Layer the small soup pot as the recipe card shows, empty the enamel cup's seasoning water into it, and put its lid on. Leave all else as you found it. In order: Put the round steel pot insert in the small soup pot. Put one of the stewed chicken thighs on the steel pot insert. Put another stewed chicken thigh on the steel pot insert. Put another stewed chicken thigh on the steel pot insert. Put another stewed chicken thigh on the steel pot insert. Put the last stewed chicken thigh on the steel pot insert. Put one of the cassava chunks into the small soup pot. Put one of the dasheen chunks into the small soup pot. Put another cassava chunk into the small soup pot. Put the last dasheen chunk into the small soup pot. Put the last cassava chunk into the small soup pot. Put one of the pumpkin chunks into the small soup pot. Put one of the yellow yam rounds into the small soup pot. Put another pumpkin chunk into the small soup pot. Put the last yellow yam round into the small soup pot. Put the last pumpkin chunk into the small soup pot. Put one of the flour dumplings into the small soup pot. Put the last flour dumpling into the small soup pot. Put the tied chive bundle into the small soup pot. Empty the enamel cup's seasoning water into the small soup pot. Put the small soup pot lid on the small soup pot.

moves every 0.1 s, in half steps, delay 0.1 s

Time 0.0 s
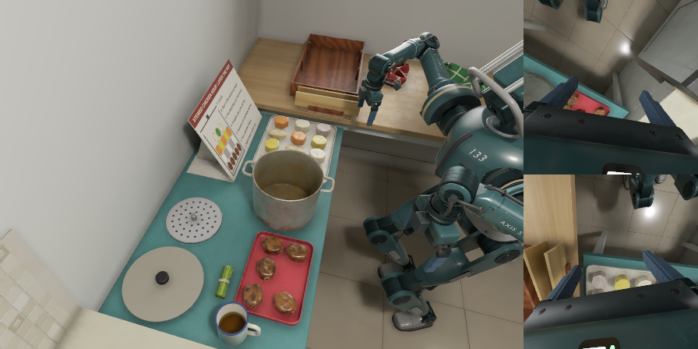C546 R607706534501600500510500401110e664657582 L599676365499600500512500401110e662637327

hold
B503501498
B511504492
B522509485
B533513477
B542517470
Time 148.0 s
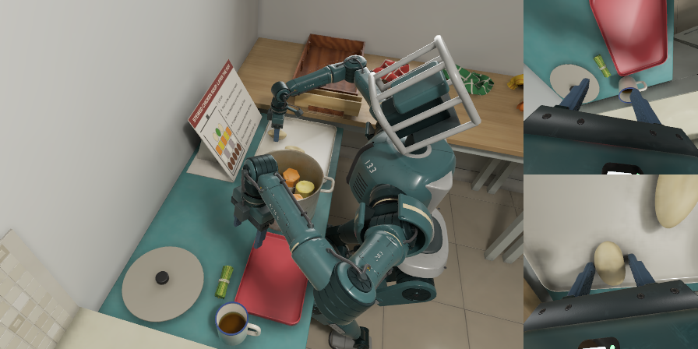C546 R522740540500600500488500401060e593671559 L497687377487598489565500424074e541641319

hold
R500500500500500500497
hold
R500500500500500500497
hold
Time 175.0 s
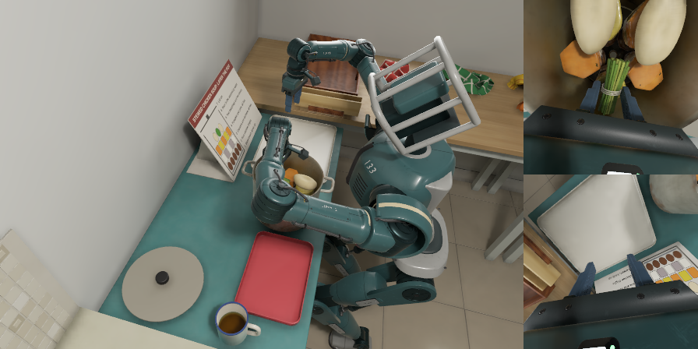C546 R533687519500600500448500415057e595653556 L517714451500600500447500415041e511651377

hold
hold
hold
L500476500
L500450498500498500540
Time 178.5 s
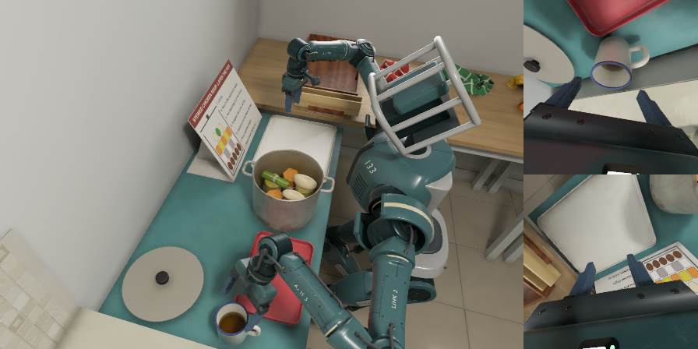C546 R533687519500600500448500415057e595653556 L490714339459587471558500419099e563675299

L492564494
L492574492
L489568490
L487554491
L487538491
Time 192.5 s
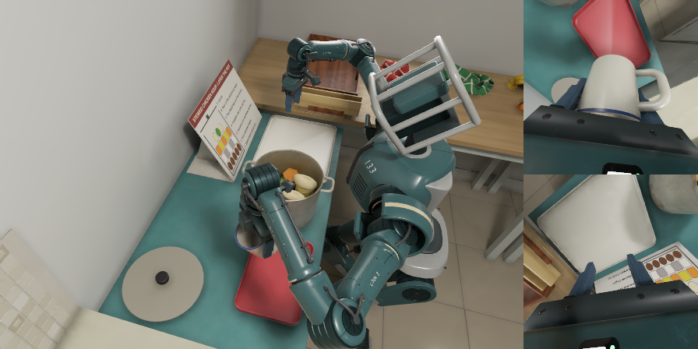C546 R533687519500600500448500415057e595653556 L501682364494600497550500414081e542661310

L451538405484494525500
L455554410484494525500
L460568423485494524500
L465582437484494525500
L473592449484494525500
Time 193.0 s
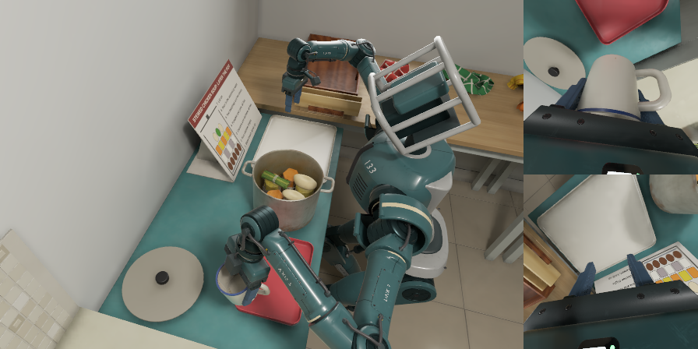C546 R533687519500600500448500415057e595653556 L491695343475596484555500416081e553668303

L479598464483496523500
L485602475485496522500
L491604488489498515500
L497600497496498509500
L499582502
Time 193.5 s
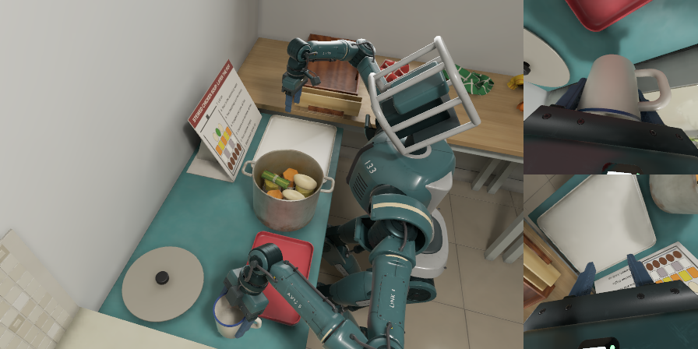C546 R533687519500600500448500415057e595653556 L486724335460587471558499419081e562675299

L500560502
L500542502
L500530502500500500516
L500520502
L500510500
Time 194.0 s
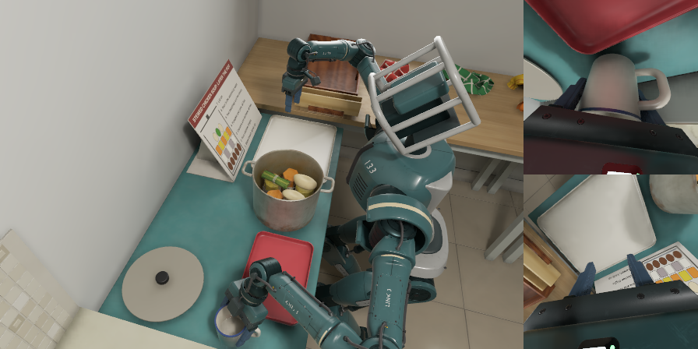C546 R533687519500600500448500415057e595653556 L486735336460587471559500419088e561676299

hold
hold
hold
hold
hold
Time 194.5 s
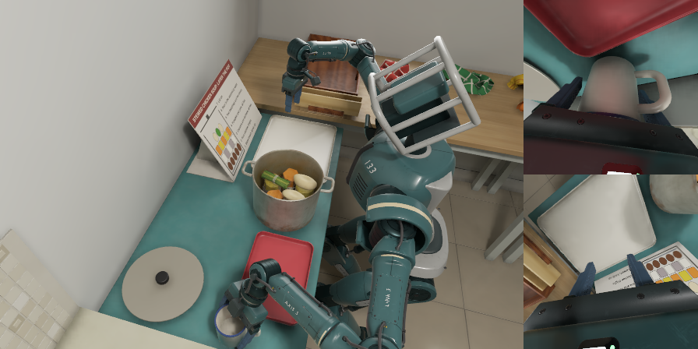C546 R533687519500600500448500415057e595653556 L486736336460587471559500419097e561676299

L500476500
L500448500
L500418502
L497402503500502500461
L481396513501510496500
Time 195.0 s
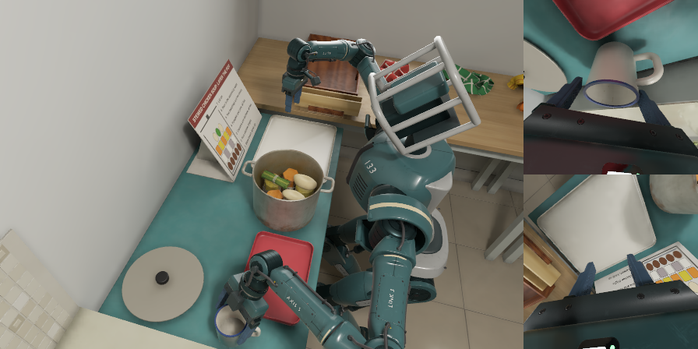C546 R533687519500600500448500415057e595653556 L486723336459587471558500419097e562675299

L461406526504518493500
L437428543506524490500
Re500500500 L419450555506528490500e419468539
L408472562503528489500
L405482563504528491500
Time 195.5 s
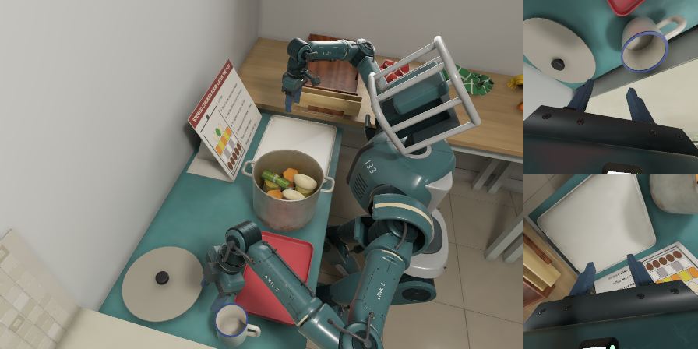C546 R533687519500600500448500415057e595653556 L469703347462591483539500408058e545669307

L406498563503528489500
L405506563503528489500
L406516563503528489500
L410528560504528491500e431494579
L419548554502528491500
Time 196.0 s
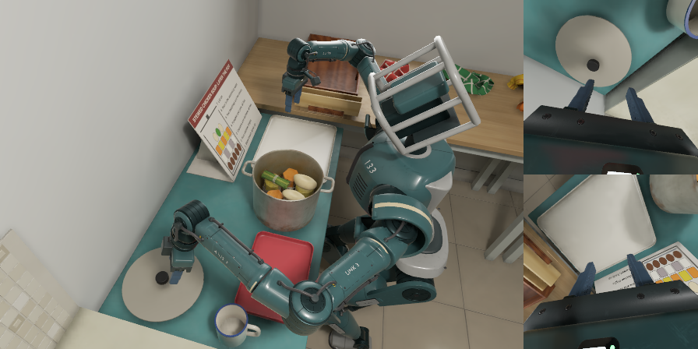C546 R533687519500600500448500415057e595653556 L448704362469595494517500402058e528666322

L431566544500524492500
L457572527500516494500
L478562512500508498500
L494538501500504500500
hold
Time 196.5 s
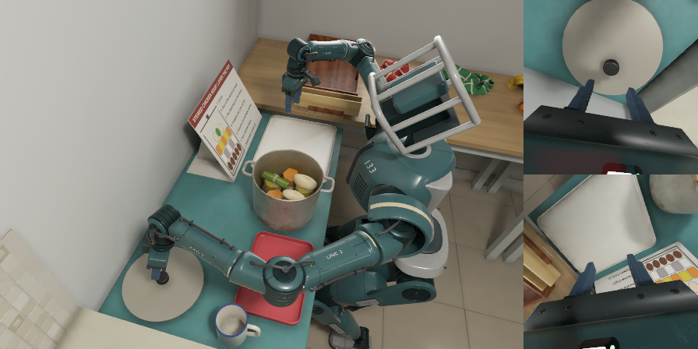C546 R533687519500600500448500415057e595653556 L435719371474597500501500400058e517670337

hold
hold
L498524500
L498550500
L499570502
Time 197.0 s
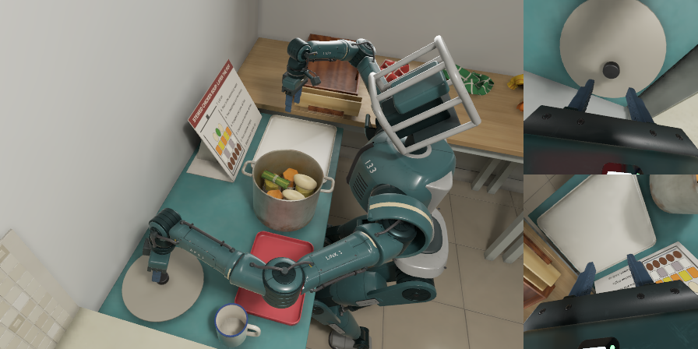C546 R533687519500600500448500415057e595653556 L435723371474597500501500400058e517671337

L499572502e497522503
L499562502
L498542500500500500467
L498522500
L500510500
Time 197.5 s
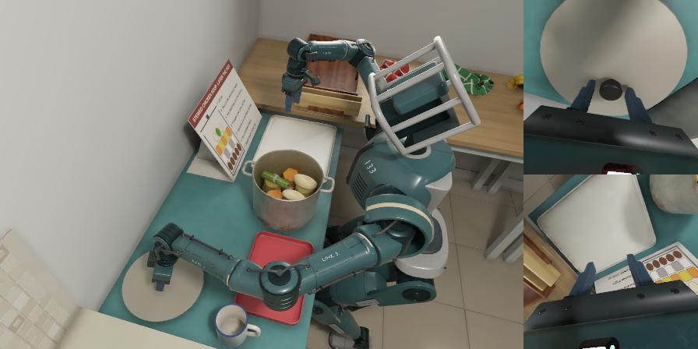C546 R533687519500600500448500415057e595653556 L434738371474597500501500400045e516677338

L500504500
hold
hold
L502478500
L502452501
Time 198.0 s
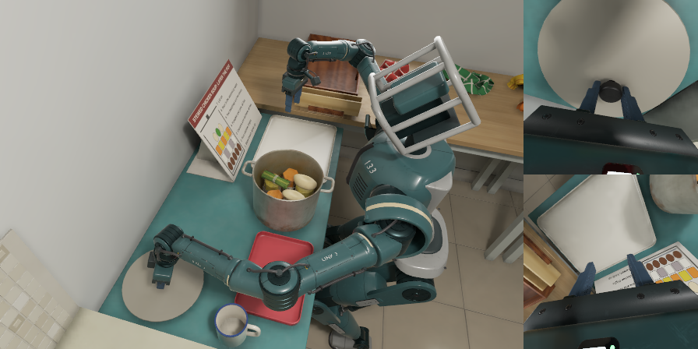C546 R533687519500600500448500415057e595654556 L435738371475597499501500400037e516677338

L504416507
L514394513
L523386519
L532392527e508452492
L544404536e510454491
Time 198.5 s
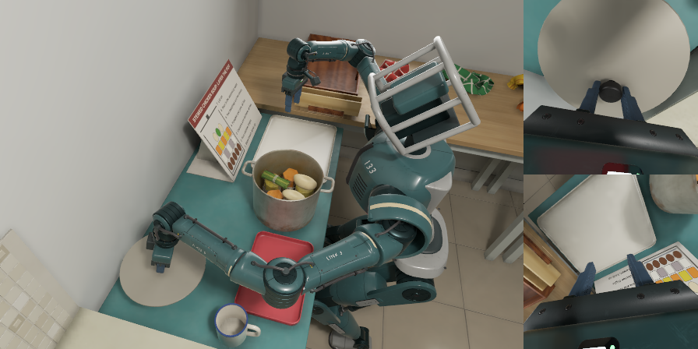C546 R533687519500600500448500415057e595653556 L438716374474597500501500400037e517670337

L554410544
L565426552
L570438559
L578450565500500500500
L583460568
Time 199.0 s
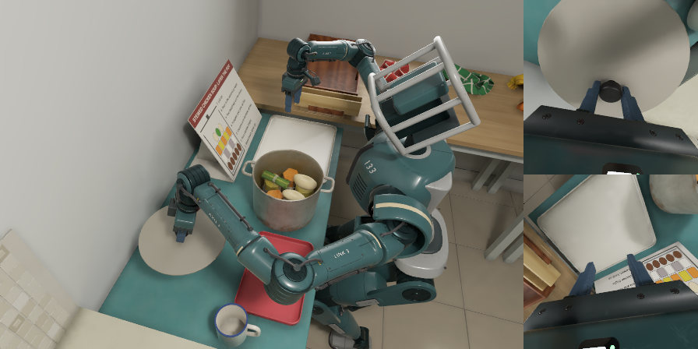C546 R533687519500600500448500415057e595653556 L456696388474597499502500400037e520660335

L586472571e501480506
L586478571e499476513
L586486571
L588492571
L586496571
